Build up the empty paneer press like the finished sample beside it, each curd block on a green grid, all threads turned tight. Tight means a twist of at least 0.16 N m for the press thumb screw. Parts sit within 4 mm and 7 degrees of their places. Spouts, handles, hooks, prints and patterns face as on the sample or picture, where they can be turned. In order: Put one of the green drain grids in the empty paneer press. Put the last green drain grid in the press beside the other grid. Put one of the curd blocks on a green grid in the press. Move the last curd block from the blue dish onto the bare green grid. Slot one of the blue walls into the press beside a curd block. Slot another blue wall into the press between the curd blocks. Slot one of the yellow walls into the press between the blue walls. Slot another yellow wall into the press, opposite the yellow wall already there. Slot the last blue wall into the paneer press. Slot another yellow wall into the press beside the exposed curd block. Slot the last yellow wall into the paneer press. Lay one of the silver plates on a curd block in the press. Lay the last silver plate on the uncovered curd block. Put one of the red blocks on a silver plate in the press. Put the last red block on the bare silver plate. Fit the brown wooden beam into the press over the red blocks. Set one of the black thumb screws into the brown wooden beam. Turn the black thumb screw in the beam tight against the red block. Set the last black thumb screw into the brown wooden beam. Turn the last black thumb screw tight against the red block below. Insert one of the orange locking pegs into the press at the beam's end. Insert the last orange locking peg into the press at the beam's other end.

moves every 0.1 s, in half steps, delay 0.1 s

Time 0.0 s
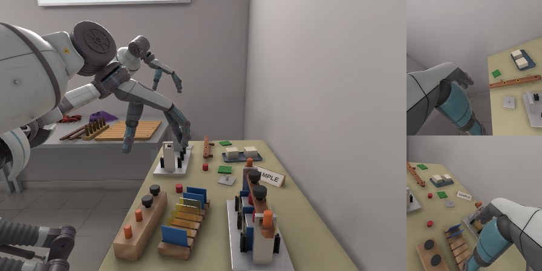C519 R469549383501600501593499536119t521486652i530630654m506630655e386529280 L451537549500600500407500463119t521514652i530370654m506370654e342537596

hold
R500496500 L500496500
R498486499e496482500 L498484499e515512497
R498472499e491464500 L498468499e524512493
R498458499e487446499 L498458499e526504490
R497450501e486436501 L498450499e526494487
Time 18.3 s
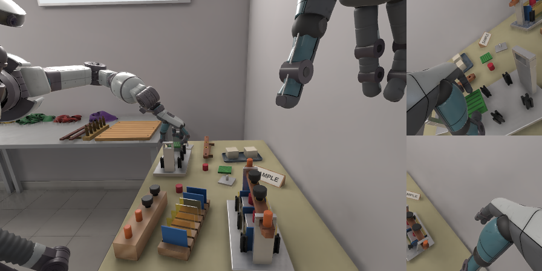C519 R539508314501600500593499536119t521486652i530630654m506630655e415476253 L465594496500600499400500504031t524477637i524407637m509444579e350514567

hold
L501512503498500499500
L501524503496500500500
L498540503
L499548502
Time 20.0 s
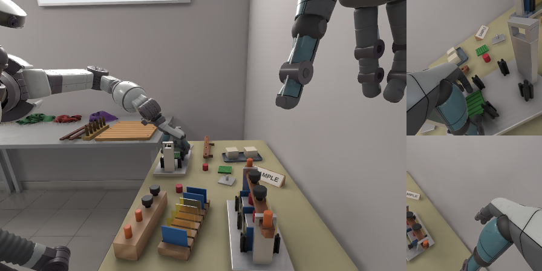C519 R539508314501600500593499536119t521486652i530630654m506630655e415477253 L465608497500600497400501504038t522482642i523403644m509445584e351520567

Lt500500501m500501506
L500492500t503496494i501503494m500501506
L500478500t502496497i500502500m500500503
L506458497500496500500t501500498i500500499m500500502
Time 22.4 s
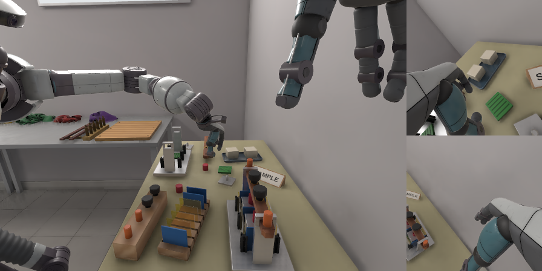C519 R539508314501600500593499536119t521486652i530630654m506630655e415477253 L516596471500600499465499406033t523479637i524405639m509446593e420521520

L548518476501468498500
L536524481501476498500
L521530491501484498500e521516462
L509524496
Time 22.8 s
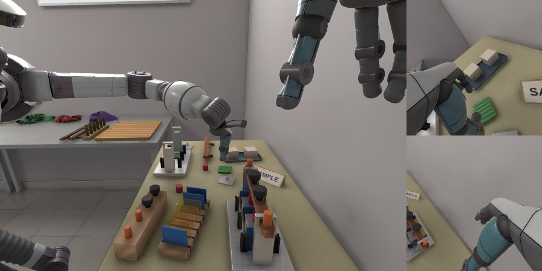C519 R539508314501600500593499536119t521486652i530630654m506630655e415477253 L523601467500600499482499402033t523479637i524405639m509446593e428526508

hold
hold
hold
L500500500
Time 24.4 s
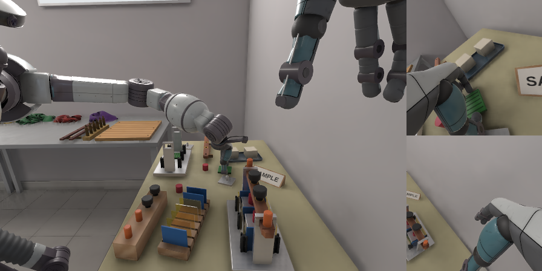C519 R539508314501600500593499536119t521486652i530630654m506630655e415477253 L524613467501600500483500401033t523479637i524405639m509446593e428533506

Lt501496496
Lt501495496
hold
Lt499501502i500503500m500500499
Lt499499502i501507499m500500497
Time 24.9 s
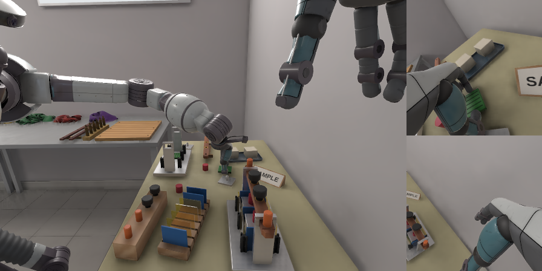C519 R539508314501600500593499536119t521486652i530630654m506630655e415477253 L524613467501600500483500401030t524475634i523404639m509446593e428533506

Lt500495501i501510498m500501496
Lt501493499i501507498m500500496
Lt501494499i501504499m500500496
Lm500500496
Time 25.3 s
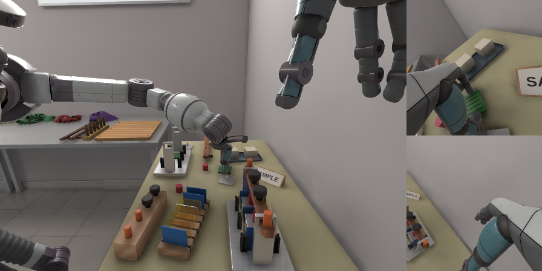C519 R539508314501600500593499536119t521486652i530630654m506630655e415477253 L524613467501600500483500401030t524477636i524408639m509446589e428533506

Li501505499m500500496
Lt501493498m500500496
L502500501
L502488501m500500496e503486499
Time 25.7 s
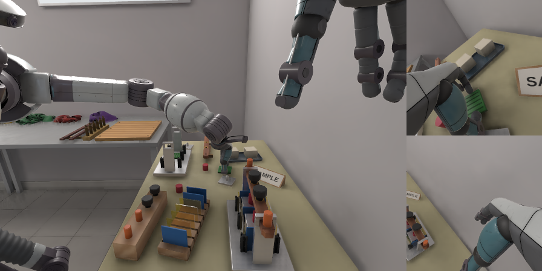C519 R539508314501600500593499536119t521486652i530630654m506630655e415477253 L523613467501600500483500401030t524477636i524407639m509446583e428533506

L500472500
L497448501500502500500
L490432501501506503500i500506498m500499498
L478412506500516500500e482444540
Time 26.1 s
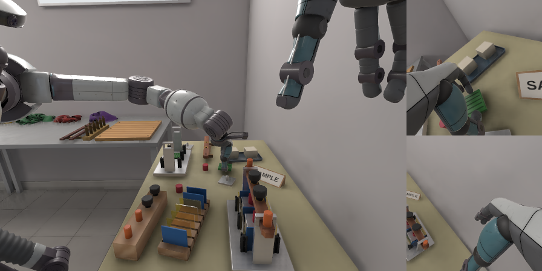C519 R539508314501600500593499536119t521486652i530630654m506630655e415477253 L523608467501600500482500402030t524476636i524407639m509446580e428530507

L462406506500526500500e470436559
L450418511500534500500e458442571
L444436510499538502500e450454573
L443456512499540502500
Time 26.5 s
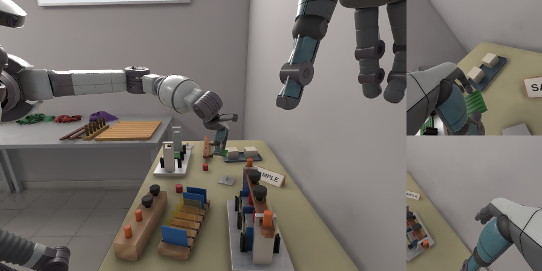C519 R539508314501600500593499537119t521486652i530630654m506630655e415477253 L515589469501600500464501407030t524476636i524407639m509445579e420517521

L443466512499540502500
L443478512499540502500
L445480513499540502500
L443484512499538502500e438482562
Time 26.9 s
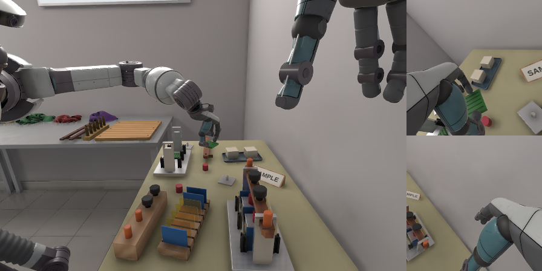C519 R539508314501600500593499536119t521486652i530630654m506630655e415477253 L506583471501600500442501418030t524476636i524407639m509445579e411513531

L441486511499538502500e438482557
L442486509499540502500e434484557
L444486510499540502500
L444484510498540499500
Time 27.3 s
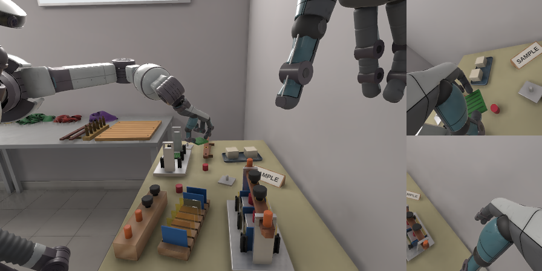C519 R539508314501600500593499537119t521486652i530630654m506630655e415477253 L494580473500600501422501437030t524476636i524407639m509445579e398510543

L443488512497540501500
L443488512497540501500
L445490513499538502500e425492545
L444498510500538500500e428496540
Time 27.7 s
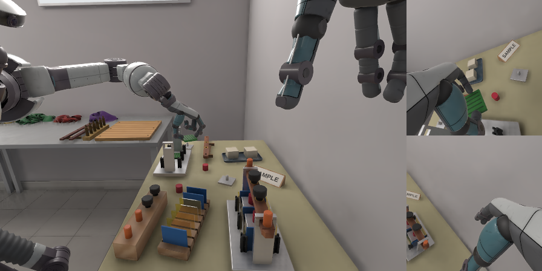C519 R539508314501600500593499537119t521486652i530630654m506630655e415477253 L481577475501600500406501465030t524476636i524407639m509445579e380509555

L444508510500540500500e427504537
L441528511499540502500e424520538
L448540512497538501500e431522530
L457562511497530501500e446528523
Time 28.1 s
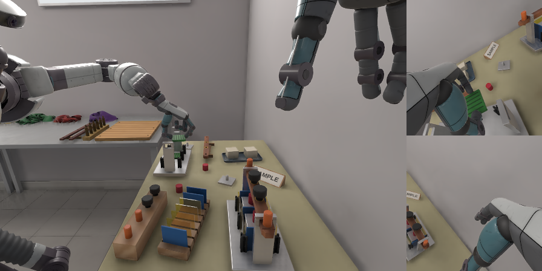C519 R539508314501600500593499536119t521486652i530630654m506630655e415477253 L470580477501600501400501492030t524476636i524407639m509445579e366511562

L471572507499520502500
L485562503499510502500
L496546500
L500522500
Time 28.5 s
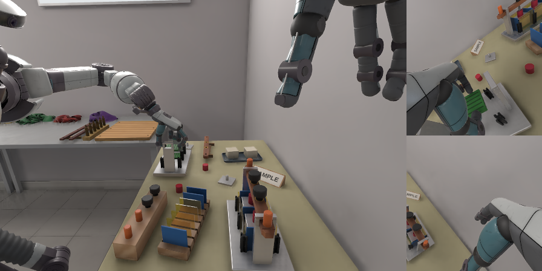C519 R539507314501600500593499536119t521486652i530630654m506630655e415477253 L464591478500600500400500504030t524476636i524407639m509445579e362516564

L500508500
hold
hold
hold
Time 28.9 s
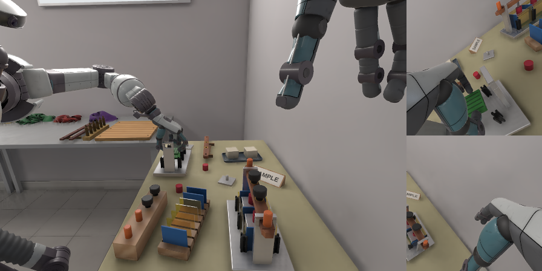C519 R539508314501600500593499536119t521486652i530630654m506630655e415477253 L464594478500600500400500504030t524476636i524407639m509445579e362518564

L500504500498502499500
L499508502495502497500
L496518503491500495500
L496526503490500497500
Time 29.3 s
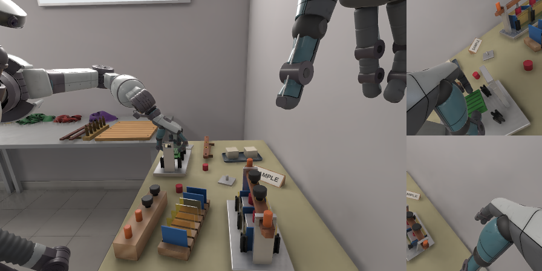C519 R539508314501600500593499536119t521486652i530630654m506630655e415477253 L464595478501600498400502505030t524476636i524407639m509445579e359520565

L497538501
L500544500e500520500
L499546497e505516498
L500538500
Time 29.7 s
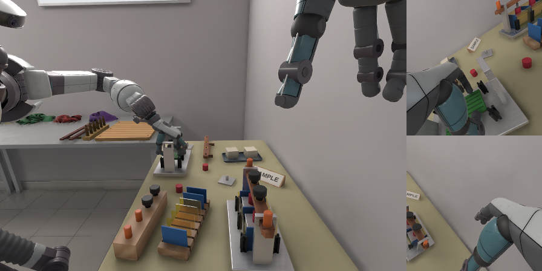C519 R539508314501600500593499536119t521486652i530630654m506630655e415477253 L464603478502600494400503505030t524476636i524407639m509445579e359524565

L500528500
L499518502t500495499i501505499
Lt500498500i500502500
L500500500t500500501i500500501
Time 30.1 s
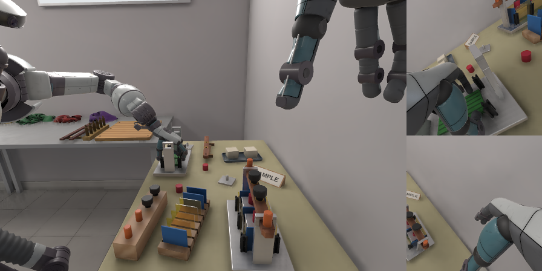C519 R539508314501600500593499536119t521486652i530630654m506630655e415477253 L464608478502600494400503505030t524476636i524407639m509445579e359526564

L501496498t500501502i500499502
L501494498t498502503
Lt498505506i499496505m500501504
Lt498504505m500501508
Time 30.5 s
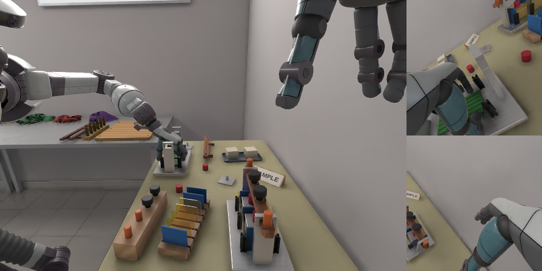C519 R539508314501600500593499536119t521486652i530630654m506630655e415477253 L464608478502600494400503505032t523478639i524406641m509445579e359526564

Lt498503503m500502509
Li499499500m500500508
Lt500501501m500499506
L500492500t500503504i499497504m500499504
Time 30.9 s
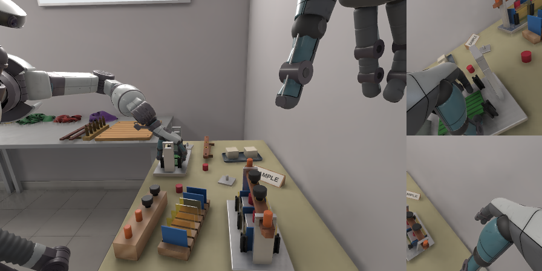C519 R539508314501600500593499536119t521486652i530630654m506630655e415477253 L464608478502600494400503505037t521482643i522402645m509446590e359526564

L502480501t500504508i499494510
L505460503t499508508
L511440504t496509505i500491504e499466502
L532430509500498500500t498510502i500490501e510458499
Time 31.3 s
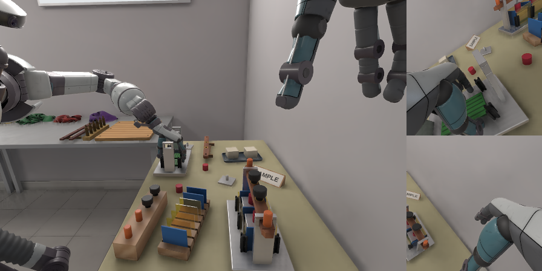C519 R539508314501600500593499536119t521486652i530630654m506630655e415477253 L464604478502600494400503505046t521487651i521396654m509446592e359524565

L560432515t499511501i500488500e532460488
L586450523502496501500t502512500i500489500e549468482
L601472524502496501500t503510500i500492500e558482477
L608490528502496501500i500495500e567492471
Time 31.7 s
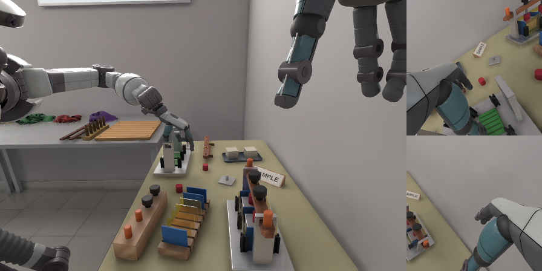C519 R539507314501600500593499536119t521486652i530630654m506630655e415477253 L475591481502600495400503503067t519501653i521382655m509446592e364516563

L610500529503496499500t501503500e568496469
L609502531503494499500e566498468
L607504530503494499500e565502465
L608500528503494499500e564502463
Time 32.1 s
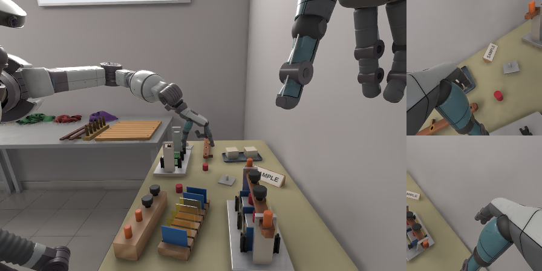C519 R539508314501600500593499536119t521486652i530630654m506630655e415477253 L499590488501600496400501500076t521507653i521377655m509446592e381515555

L608502528503494499500e570504457
L608506528e569506454
L610504529503496499500e569506449
L610502529504494497500e572510444
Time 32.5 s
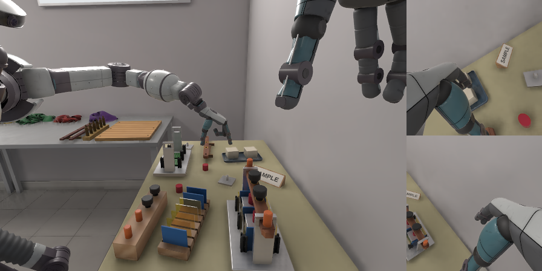C519 R539508314501600500593499536119t521486652i530630654m506630655e415477253 L518590493500600497400500497076t521507653i521377655m509446592e392515548

L610504529504494497500e570514440
L610502529504494497500e571516434
L607502530503496499500e572520428
L599510528503496499500e567524425
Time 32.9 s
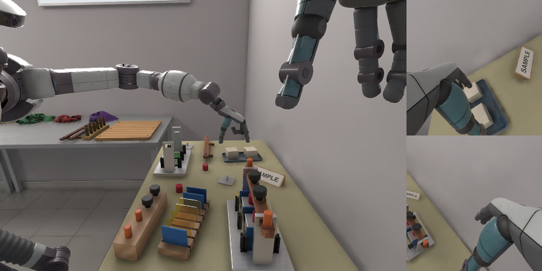C519 R539508314501600500593499536119t521486652i530630654m506630655e415477253 L542590499500600498400500493076t521507653i521377655m509446592e410518533

L585518524503496499500e562524425
L562522516504496497500e546524441
L534528510
L511526504
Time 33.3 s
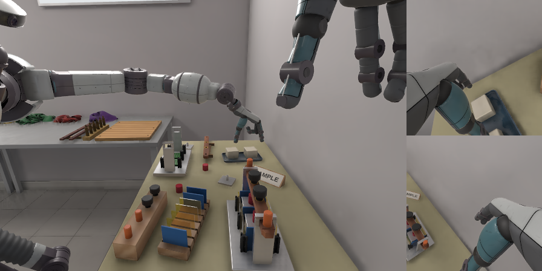C519 R539508314501600500593499536119t521486652i530630654m506630655e415477253 L557592503499600499400499491076t521507653i521377655m509446592e419522522

L503512502
hold
hold
hold
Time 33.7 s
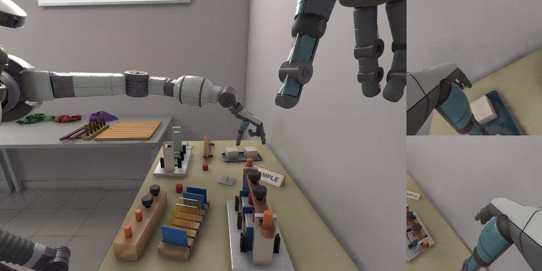C519 R539507314501600500593499536119t521486652i530630654m506630655e415477253 L558595504501600500400500491076t521507653i521377655m509446592e420525520

hold
Lt500501500i502499500m500500505
L499500502t500503500i506496500m499496525
Lt500505499i508494499m498469551
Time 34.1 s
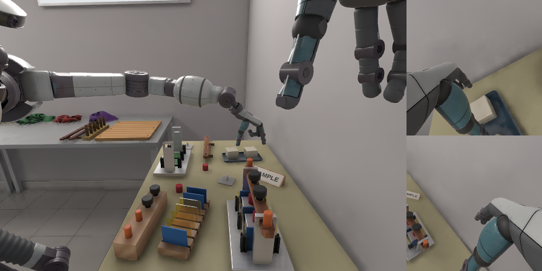C519 R539508314501600500593499536119t521486652i530630654m506630655e415477253 L558595504501600500400501491078t521509653i524376655m508446602e420525520

Lt500505499i508495499m500441552
Li507497499m502432532
Lm502460512
Li502499500m501479501
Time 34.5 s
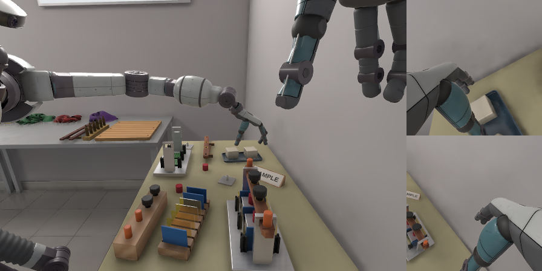C519 R539508314501600500593499536119t521486652i530630654m506630655e415477253 L558595504501600500400501491119t521514652i533371653m509378655e420525520

Lm500492499
hold
hold
L500504500t500494502i500502501m500502500
L500508500t500490501i500506501m500506500
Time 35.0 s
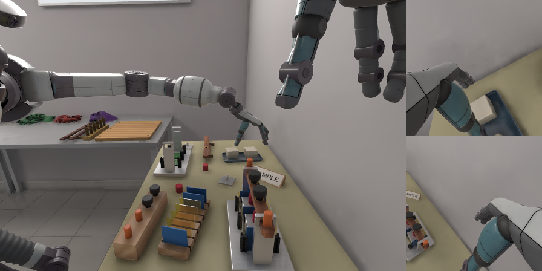C519 R539508314501600500593499536119t521486652i530630654m506630655e415477253 L558595504501600500400501491119t521514652i533370654m509370654e420525520

L500512500t500488501i500508501m500509500
L500512500t500489500i500509500m500511500
L500512500t500490500i500509500m500511500
L500512500t500489500i500510500m500511500
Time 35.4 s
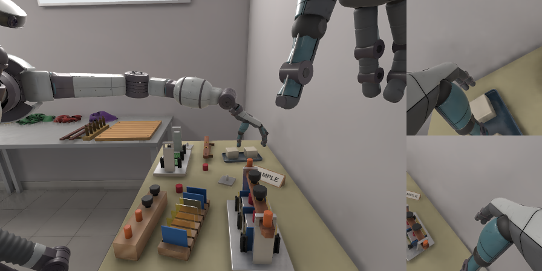C519 R539508314501600500593499536119t521486652i530630654m506630655e415477253 L558598504500600500400500491098t521499653i533381655m509381654e420526520

L500512500t500494500i500510500m500511500
L500516500t500494500i500510500m500505500
L501520498i500504500m501505500
L501526498t500501500i500499500m501500500
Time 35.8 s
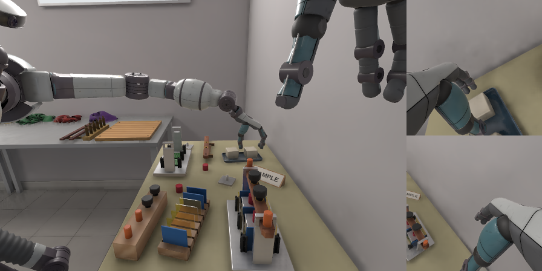C519 R539508314501600500593499536119t521486652i530630654m506630655e415477253 L558600504501600500400500491078t521491653i533392655m509392654e420527520

L500528500t500498500i500501500m500503500
L500526500t500500499i500501500m500501500
L500518500t500496500i500505500m500505500
L500508500t500494500i500507500m500507500
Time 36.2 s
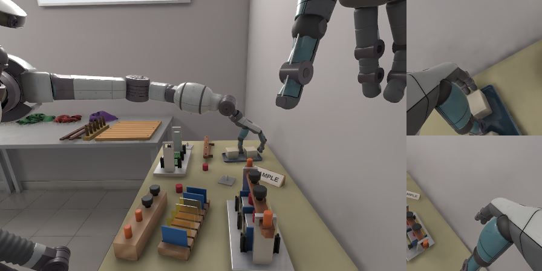C519 R539508314501600500593499536119t521486652i530630654m506630655e415477253 L558605504500600500400500491074t521489653i533394655m509395654e421530519

L499504502t500491500i500510500m500510500
Lt500489500i500511500m500511500
Lt500499500i500501500m500501500
Lt500497500i500501500m500501500
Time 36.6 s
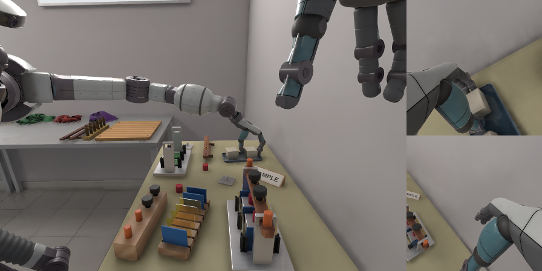C519 R539508314501600500593499536119t521486652i530630654m506630655e415477253 L558607504501600500400501491053t522479653i533406655m509406654e421531518

hold
Lt500496500i500503500m500503500
Lt500496500m500503500
Li500503499
L500502500t500495499m500503499
Li500503499m500503499
hold
Li500502500
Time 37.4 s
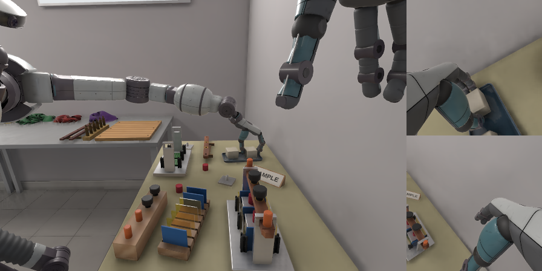C519 R539508314501600500593499536119t521486652i530630654m506630655e415477253 L558607504501600500400501491049t521477653i533407654m509407654e421531518

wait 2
L500488500e502486501
L500474500
L500456500
L492446498
L474434497
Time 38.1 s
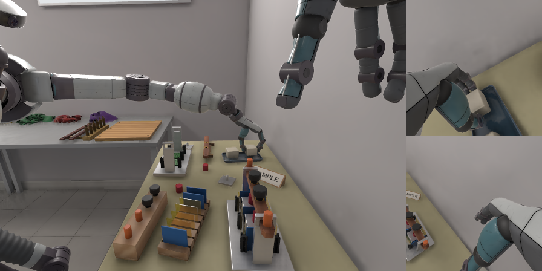C519 R539508314501600500593499536119t521486652i530630654m506630655e415477253 L558601504501600500400501490049t521476653i533407654m509408654e420527520

L449430497500502500500e458452559
L421446497499504502500e440448574
L399468496499506502500i500502500m500503500
L388484495499506502500
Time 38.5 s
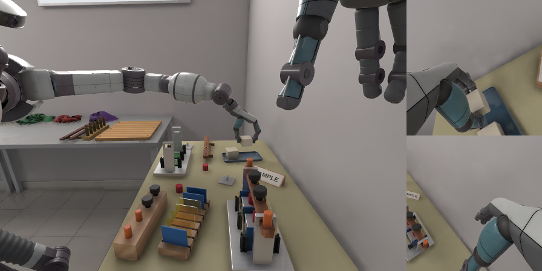C519 R539508314501600500593499537119t521486652i530630654m506630655e415477253 L547590503501600500400501492048t521476653i533407654m509408654e409517534

L385492493499506502500
L386494491t500496500i500502500e418482569
L388492492499504502500e420480561
L388490492499506502500e418484557
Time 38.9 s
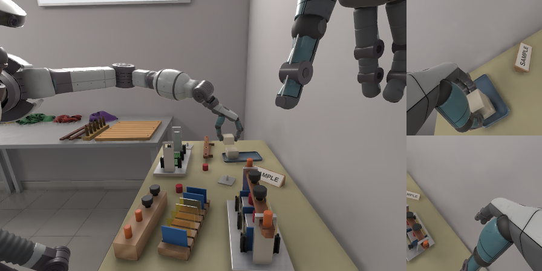C519 R539508314501600500593499536119t521486652i530630654m506630655e415477253 L524588502501600501400501495047t521476653i534408655m509409654e392514548

L385492493498506503500e415490554
L385494493498506503500e415492549
L387492494e416494545
L387494494499506502500e416498540
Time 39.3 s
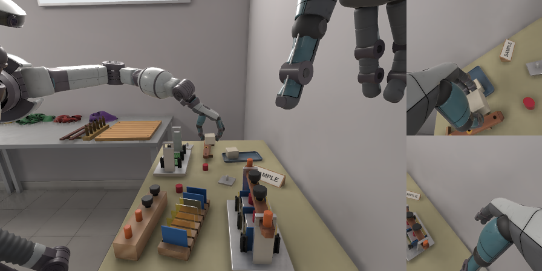C519 R539508314501600500593499537119t521486652i530630654m506630655e415477253 L502586500502600500400502499047t521476653i534408655m509409654e375512558

L388492492e416494536
L388492492498506503500e416494531
L389492493498506503500e413498529
L402500496e420504524
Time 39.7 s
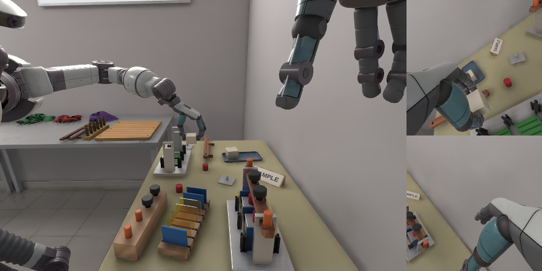C519 R539508314501600500593499537119t521486652i530630654m506630655e415477253 L482585498501600500400501502047t521476653i534408655m509409654e361512564

L418510495501504503500e435508519
L450520495e465510510
L479526497t501496500i500502500m500503500e489510503
L496520500499500502500e497508501
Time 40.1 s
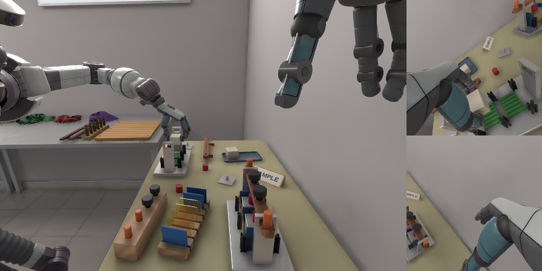C519 R539508314501600500593499536119t521486652i530630654m506630655e415477253 L465587497501600500400501505047t521476653i534409655m509409654e348514568

hold
Li500502500
Lt500497500
Lt500498500m500502499
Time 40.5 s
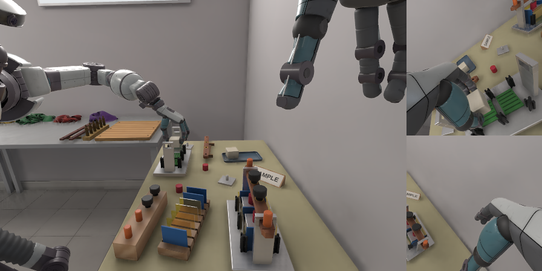C519 R539508314501600500593499536119t521486652i530630654m506630655e415476253 L465588497500600500400500505046t522476653i534409655m509409655e348514568

hold
Lt500498500i500501500m500501500
L503498499
Lt500498500
